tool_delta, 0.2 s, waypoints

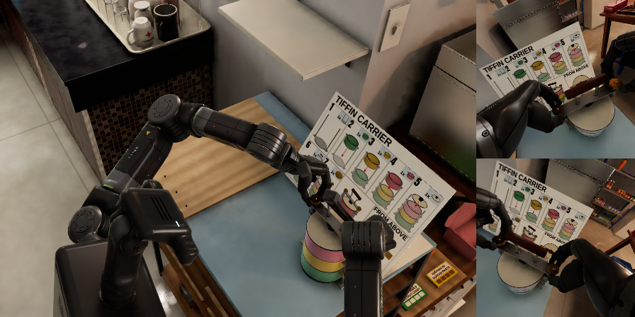R 273 892 590, -17 96 23, 81 0 58, 18, tips 13 29 124, 25 62 125, 6 63 125, -10 40 61, -21 40 54. L 193 892 713, 15 96 -24, -84 0 -54, 18, tips 17 -31 124, 24 -63 126, 6 -65 125, -10 -40 60, -21 -41 55. Base. Camera 1088, 1 73 69, 100 -1 0

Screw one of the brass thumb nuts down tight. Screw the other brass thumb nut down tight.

R501500500464501618485t506518495i498492498m500490496r500501497l500501497 L499497500465501616486t499483494i499509497m500508497r500500497l500500497 B500500500
